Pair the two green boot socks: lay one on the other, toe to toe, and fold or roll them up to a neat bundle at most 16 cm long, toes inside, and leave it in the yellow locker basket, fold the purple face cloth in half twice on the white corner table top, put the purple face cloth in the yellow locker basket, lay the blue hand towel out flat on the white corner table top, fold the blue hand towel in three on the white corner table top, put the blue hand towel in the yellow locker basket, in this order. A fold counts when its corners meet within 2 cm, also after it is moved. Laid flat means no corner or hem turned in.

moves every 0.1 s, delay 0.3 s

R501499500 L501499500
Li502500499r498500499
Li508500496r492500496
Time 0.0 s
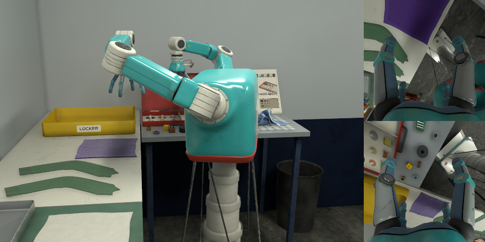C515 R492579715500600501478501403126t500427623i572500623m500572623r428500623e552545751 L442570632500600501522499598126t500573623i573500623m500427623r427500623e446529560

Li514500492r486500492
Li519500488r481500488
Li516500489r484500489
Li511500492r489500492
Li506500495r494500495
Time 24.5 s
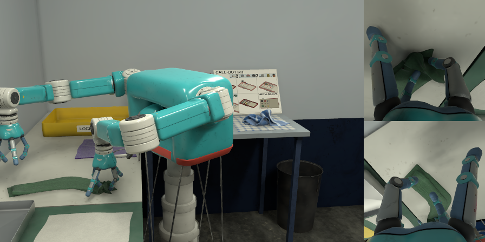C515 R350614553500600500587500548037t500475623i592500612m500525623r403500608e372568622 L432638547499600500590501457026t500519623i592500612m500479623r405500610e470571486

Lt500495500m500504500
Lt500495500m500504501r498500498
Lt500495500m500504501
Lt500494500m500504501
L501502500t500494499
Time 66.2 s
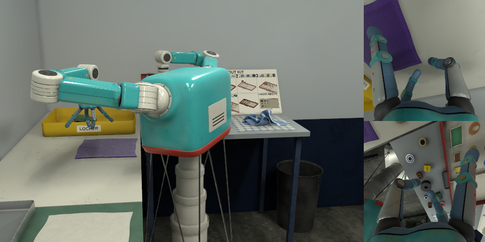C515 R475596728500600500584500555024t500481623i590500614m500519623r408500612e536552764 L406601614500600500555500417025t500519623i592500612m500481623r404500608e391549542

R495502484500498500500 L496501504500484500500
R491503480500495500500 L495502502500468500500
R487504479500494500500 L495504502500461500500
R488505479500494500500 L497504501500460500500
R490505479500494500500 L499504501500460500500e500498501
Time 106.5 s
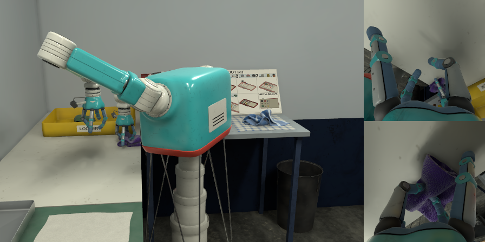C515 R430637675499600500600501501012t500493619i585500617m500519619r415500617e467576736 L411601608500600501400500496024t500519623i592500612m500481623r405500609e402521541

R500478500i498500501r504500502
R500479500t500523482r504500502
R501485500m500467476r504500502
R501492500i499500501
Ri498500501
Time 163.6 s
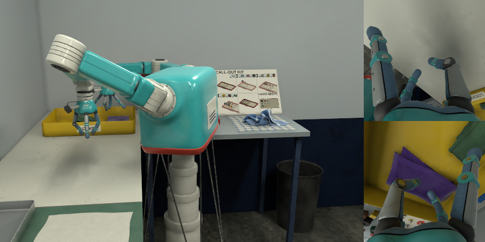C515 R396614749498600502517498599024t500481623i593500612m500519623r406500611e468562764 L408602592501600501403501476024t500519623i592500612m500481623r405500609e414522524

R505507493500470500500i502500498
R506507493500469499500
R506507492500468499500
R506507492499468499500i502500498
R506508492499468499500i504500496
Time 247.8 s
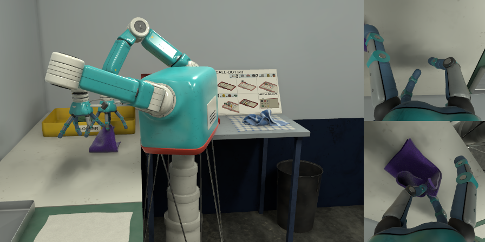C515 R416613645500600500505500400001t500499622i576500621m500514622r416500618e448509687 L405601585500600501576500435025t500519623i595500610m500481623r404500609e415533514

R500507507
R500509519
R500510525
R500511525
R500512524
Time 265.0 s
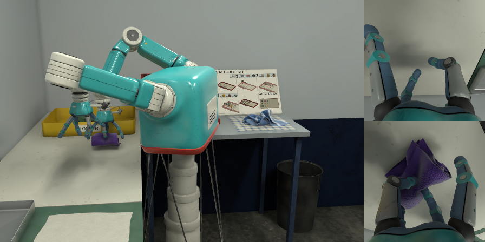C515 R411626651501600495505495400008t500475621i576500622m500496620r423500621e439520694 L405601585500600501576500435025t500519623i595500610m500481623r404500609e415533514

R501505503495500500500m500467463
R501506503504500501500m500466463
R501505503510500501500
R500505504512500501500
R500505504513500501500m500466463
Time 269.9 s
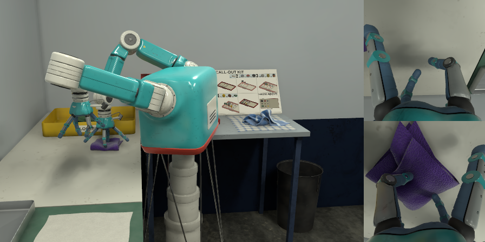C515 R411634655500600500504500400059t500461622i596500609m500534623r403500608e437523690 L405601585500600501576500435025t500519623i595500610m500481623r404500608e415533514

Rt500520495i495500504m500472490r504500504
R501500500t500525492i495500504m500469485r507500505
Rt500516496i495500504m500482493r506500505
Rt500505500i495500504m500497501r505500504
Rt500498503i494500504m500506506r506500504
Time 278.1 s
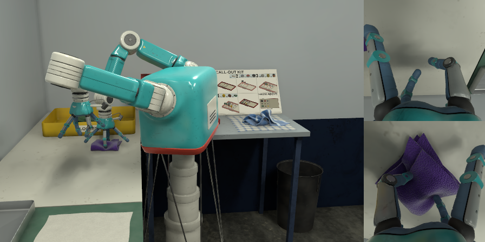C515 R410635658499600501506501400060t500463623i596500609m500536623r404500608e437524691 L405601585500600501576500435025t500519623i595500610m500481623r404500608e415533514

Rt500505500m500495500
Rt500505500m500495500
Rm500495500
Rt500505500m500495500
Rm500495500
Rt500505500
Rt500499500m500495500
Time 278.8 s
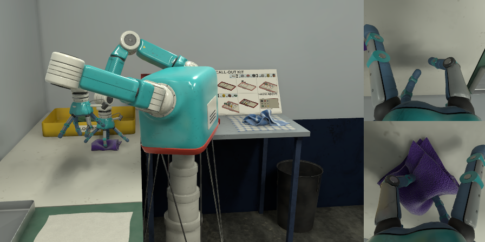C515 R410635658499600501506501400049t500468623i596500609m500531623r404500608e437524691 L405601585500600501576500435025t500519623i595500610m500481623r404500609e415533514

Rt500499500m500495500
hold
Rm500495500
Rm500495500
R502504501m500494500
Rt500499501
R502503501t500499500m500498499
Rt500512497i499500501m500481492r502500502
Rt500524490i497500503m500466480r504500504
Rt500532483i494500505m500460469r505500504
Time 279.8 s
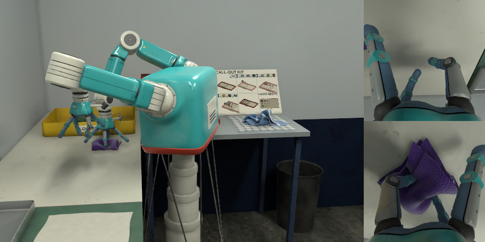C515 R410635658499600500506501400042t500469623i596500609m500525624r404500608e437524691 L405601585500600501576501435025t500519623i595500610m500481623r404500609e415533514

R501502500t500527485i493500505m500468475r505500504
Ri494500504m500472478r505500504
Ri495500504r505500504
Ri494500504r506500504
Rm500471477r506500504
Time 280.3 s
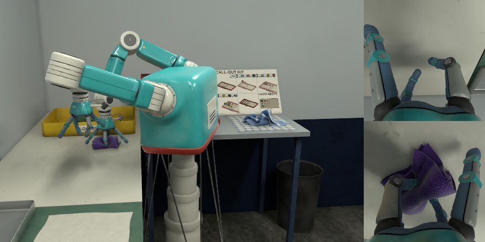C515 R410636658500600501506501400017t500479620i590500614m500510617r409500613e437524691 L405601585500600501576500435025t500519623i595500610m500481623r404500609e415533514

R501498499t500524486r506500504
R501493499i496500502r506500503
R502486500t500525485i496500502
R502478500i496500502m500471476
R501477499500501499500t500525484i496500502r504500502
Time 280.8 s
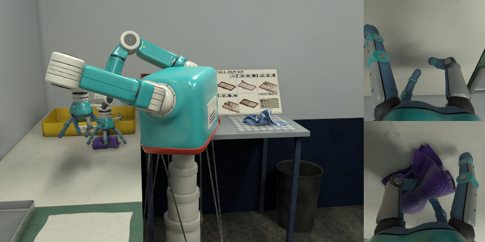C515 R410635658500600501506501400016t500479620i583500618m500509618r416500618e437524691 L405601585500600501576500435025t500519623i595500610m500481623r404500609e415533514

R501482499i496500502r504500502
R500489500499500500500
R501494500i497500501m500471475
R501497500500500500500
hold
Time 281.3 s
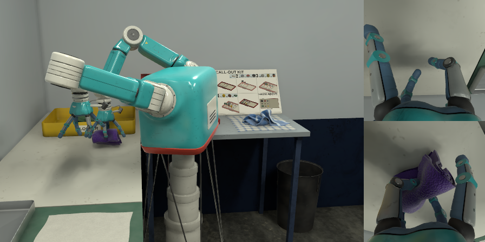C515 R411626658501600501505501400015t500480621i577500621m500508618r423500621e440518694 L405601585500600501576500435025t500519623i595500610m500481623r404500608e415533514

R500499499
hold
hold
hold
R501494502
R500487505
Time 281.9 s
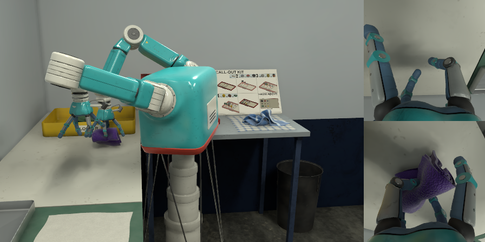C515 R410625658501600500505500400015t500480621i575500622m500508618r424500622e441518695 L405601585500600501576500435025t500519623i595500610m500481623r404500608e415533514

R500477508
R499469511
R498465515
R499466519500499501500
R498468527500498501500
R497470535500497500500
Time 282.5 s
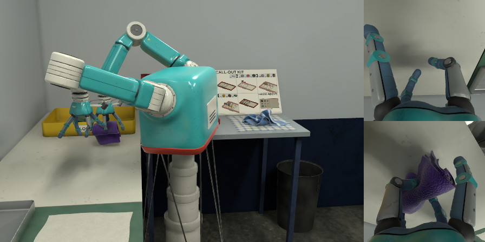C515 R410617661500600500505500400015t500480621i575500622m500508618r424500622e444513700 L405601585500600501576500435025t500519623i595500610m500481623r404500608e415533514

R497474542500497500500
R497478545500497500500
R497483547500497500500
R497488549e516508539
R497493550501499500500e515514540
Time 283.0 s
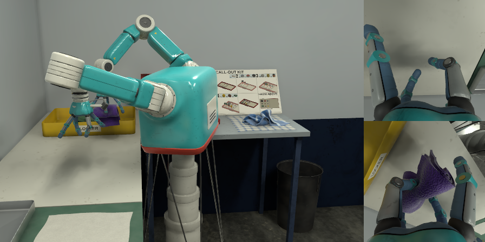C515 R408599680500600500509500400015t500480621i575500622m500508618r424500622e456505720 L405601585500600501576500435025t500519623i595500610m500481623r404500609e415533514

R497497551e514518539
R496499551e515519536
R496499551e515517530
R497502551e514519528
R497504551e512520525
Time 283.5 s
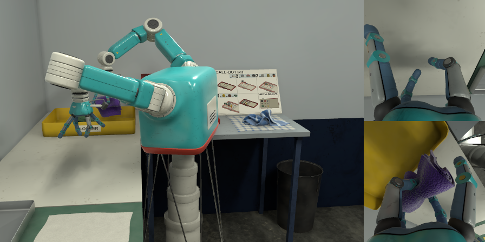C515 R407595704500600500511500401015t500480621i575500622m500508618r424500622e463511737 L405601585500600501576500435025t500519623i595500610m500481623r404500609e415533514

R496507550e510517520
R496508550e508515515
R497509550e506513512
R497510550
R496511546
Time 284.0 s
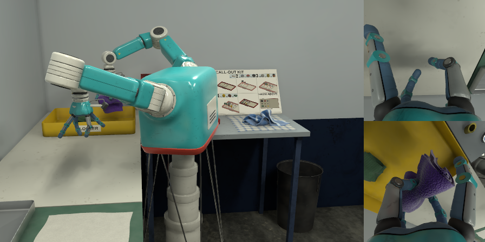C515 R404598733500600500511500401015t500480621i575500622m500508618r424500622e470521751 L405601585500600501576500435025t500519623i595500610m500481623r404500609e415533514

R497513541
R497515535
R497517531
R497517528500500501500
R498516525
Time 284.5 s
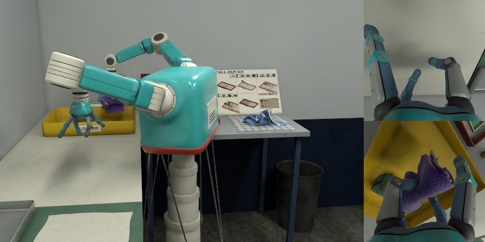C515 R402604758501600500511500401015t500480621i575500622m500508618r424500622e471529757 L405601585500600501576500435025t500519623i595500610m500481623r404500609e415533514

R499511518
R499507512
hold
R501499501
R501498500
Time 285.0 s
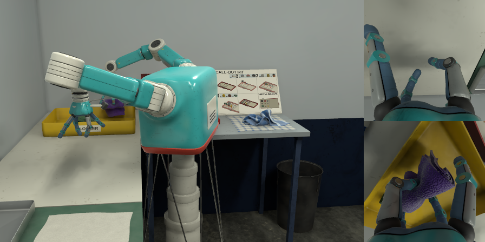C515 R401613773500600500511500401015t500480621i575500622m500508618r424500622e468537759 L405601585500600501576500435025t500519623i595500610m500481623r404500609e415533514

R501499500500499500500
hold
hold
hold
hold
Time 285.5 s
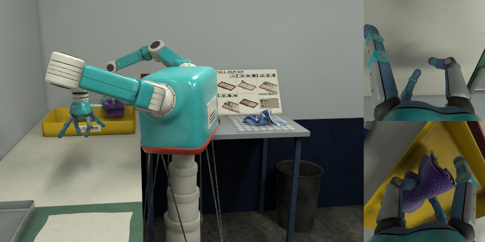C515 R400614774500600500511500401015t500480621i575500622m500508618r424500622e467538759 L405601585500600501576500435025t500519623i595500610m500481623r404500609e415533514

hold
hold
hold
hold
R501498500
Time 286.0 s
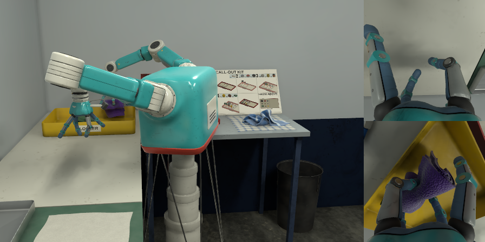C515 R400614774500600500511500401015t500480621i575500622m500508618r424500622e467538759 L405601585500600501576500435025t500519623i595500610m500481623r404500609e415533514

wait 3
R501500501
R500503503
R500507504
R501510503
R501512499
R501513494500500501500
R502513489497500500500
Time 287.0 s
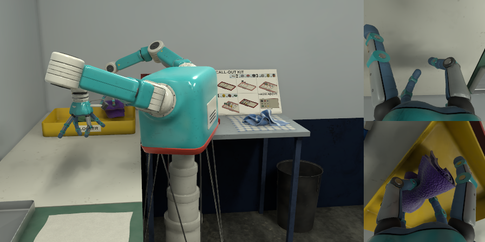C515 R400616776500600500511500401015t500480621i575500622m500508618r424500622e467539759 L405601585500600501576500435025t500519623i595500610m500481623r404500609e415533514

R503513487493500499500
R503513486490500499500
R502512484489500500500t500525484
R502510484491500500500t500525484
R502508486493500499500t500525484
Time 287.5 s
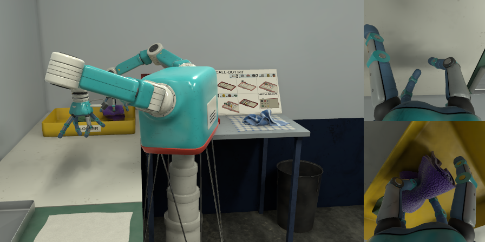C515 R401624772501600495511495401015t500480621i575500622m500509618r424500622e466543760 L405601585500600501576500435025t500519623i595500610m500481623r404500609e415533514

R502507489497499500500m500469473
R502507493502499500500
R502505497509500501500
R501504499513500502500t500525484
R501503501512500502500
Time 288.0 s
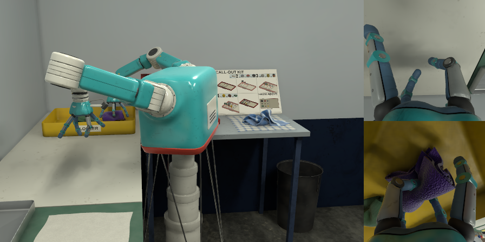C515 R402630764502598481511481402015t500481620i575500622m500510619r424500622e465548760 L405601585500600501576500435025t500519623i595500610m500481623r404500609e415533514

R501502501508500501500
hold
hold
hold
hold
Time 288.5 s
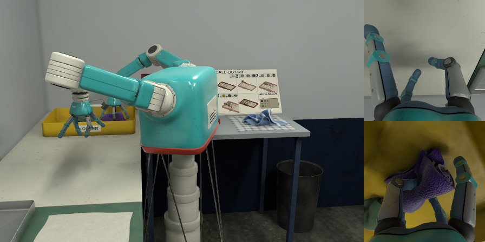C515 R402633764500600499511499401015t500480621i575500622m500508619r424500622e465543759 L405601585500600501576500435025t500519623i595500610m500481623r404500609e415533514

R500499500501500500500i501500500m500471475
Rt500515492i507500497m500484488r494500497
R500498500t500495500i514500492m500511502r488500493
R501498501t500483502i516500490m500529505r485500491
R501498501t500481502i514500490m500532504r486500491
Rt500483501i510500493m500529502r489500492
R500498500i506500495m500514500
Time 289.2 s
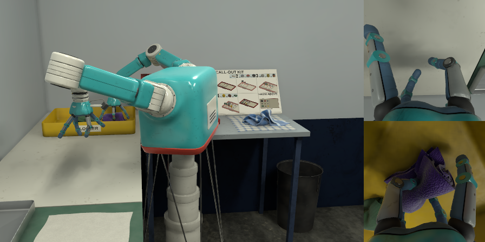C515 R402633764500600500511500401019t500478622i581500620m500511619r420500620e464543759 L405601585500600501576500435025t500519623i595500610m500481623r404500608e415533514

R500497500t500499500m500503500
Rt500503500m500496500
R501497500t500515497i498500502m500479495r501500501
Rt500525492i495500504m500464487r504500503
R501498501t500526491m500464485r507500505
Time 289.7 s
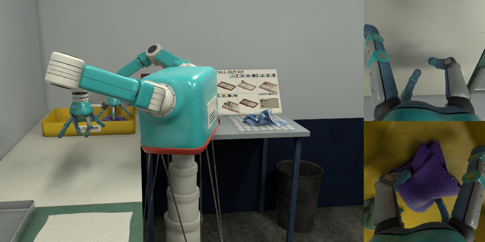C515 R402632765500600500511500401072t500457623i596500609m500543623r404500609e464543759 L405601585500600501576500435025t500519623i595500610m500481623r404500609e415533514

R501498501t500514496i495500504m500482494
R500497500500500499500t500504501i495500504m500498502r505500504
R500496500t500501502i495500504m500503504r506500504
R500496500t500500502i494500504m500503504
R501492502t500502501i494500504m500501503r506500504
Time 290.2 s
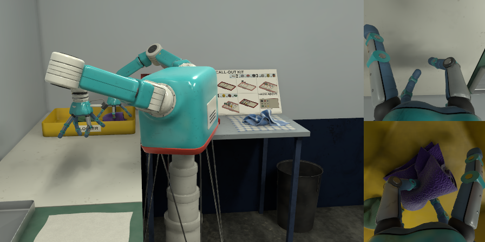C515 R402632765500600500511500401019t500480618i591500613m500513615r410500614e465543759 L405601585500600501576500435025t500519623i595500610m500481623r404500609e415533514

R501487503t500506500i497500502m500495500r505500503
R500481505t500515494i498500501m500481491r502500501
R500476507t500515493i498500501m500480490r503500501
R499469511t500509496i497500502m500488494r503500502
R499466514t500504499i496500502m500494498r505500502
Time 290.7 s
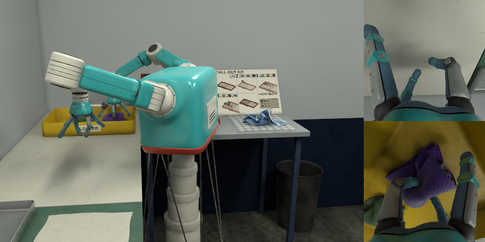C515 R401629766500600500511500401025t500480622i584500618m500518621r417500618e465542759 L405601585500600501576500435025t500519623i595500610m500481623r404500609e415533514

R499471512t500502500i496500502m500497499
R499479510t500501500i499500501m500499500r502500501
R500488505t500501500i501500499m500499500r497500499
Rt500501500i504500498m500499500r493500497
Rt500501500i505500496m500499500r492500496
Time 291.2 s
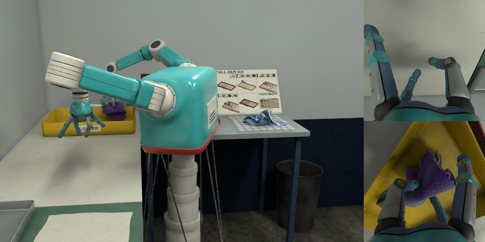C515 R401614771501600500511500401018t500483622i580500620m500515621r423500621e468537759 L405601585500600501576500435025t500519623i595500610m500481623r404500609e415533514

Rt500501500i507500495m500499500r492500495
Ri507500495r493500495
Ri507500496m500499500r494500496
Ri506500496r495500496
Rm500499500r496500497
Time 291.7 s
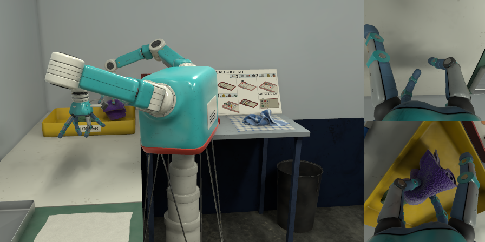C515 R401611773501600500511500401022t500481623i584500617m500517623r415500617e468537759 L405601585500600501576500435025t500519623i595500610m500481623r404500609e415533514

Ri503500497
Rr498500498
Rr498500499
Ri505500496
hold
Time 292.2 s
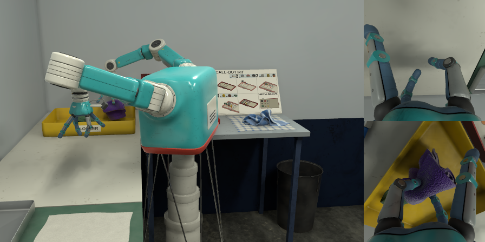C515 R401612773501600500511500401023t500481623i590500614m500518623r408500612e468537759 L405601585500600501576500435025t500519623i595500610m500481623r404500608e415533514

Rt500499500i503500497m500501500r497500497
Rt500490500i503500497m500510500
Rt500482500i503500497m500518500
Rt500480500m500520500
Rm500515500
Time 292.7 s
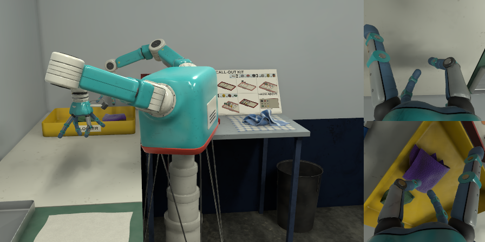C515 R401612773501600500511500401021t500483623i593500611m500517623r406500611e468537759 L405601585500600501576500435025t500519623i595500610m500481623r404500609e415533514

hold
hold
hold
R506499497500500502500t500505500m500495500
R514500493500500505500t500510500m500495500
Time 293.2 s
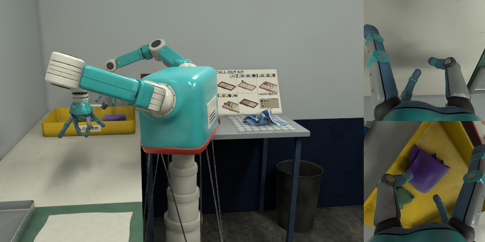C515 R401612773501600500511500401063t500461623i596500608m500538623r404500608e468537759 L405601585500600501576500435025t500519623i595500610m500481623r404500608e415533514

R525501487500500508500t500504500m500495500
R534501482499500511500t500504500m500495500
R539502479498500513500t500501500m500499500e559501518
R541502478498500513500t500509498i498500502m500488497r502500502
R539502478498499513500t500502500i500500501m500497500r500500501
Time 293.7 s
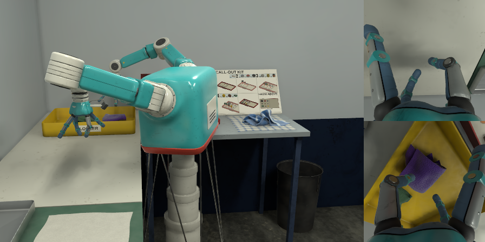C515 R406612770494600500511501401053t500468623i596500608m500535623r404500608e477534762 L405601585500600501576500435025t500519623i595500610m500481623r404500609e415533514

R536502478499499512500t500509498i498500502m500486496r502500502
R527501483499500509500t500498501i500500499m500502501r499500500
R518501489499500505500m500503501
R508500495499500502500i503500497
Ri503500497
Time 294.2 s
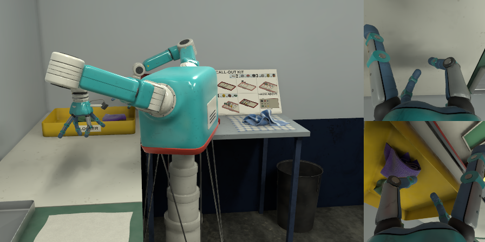C515 R426614759470595498511501401040t500473622i596500609m500527622r404500609e508537769 L405601585500600501576500435025t500519623i595500610m500481623r404500609e415533514

hold
R501499500
R500499500m500499500
R495499498504499498500t500504499i502500498m500494498r501500501
R487498495508499495500t500500501i503500497m500499500r500500501
R476497492513499491500t500505499i502500498m500493498r502500502
